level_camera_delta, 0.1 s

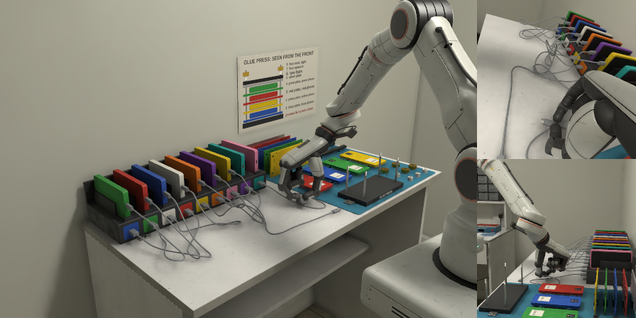R 170 557 1186, 0 98 -21, -99 -2 -12, 0, tips 24 51 155, 26 77 157, 9 64 89, -14 61 79, -31 60 72. Base. Camera 572, -1 34 94, 100 2 0

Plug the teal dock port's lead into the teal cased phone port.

R502501500500486500500t501508496i501493496m500500501r500500500l501500501 B500500500
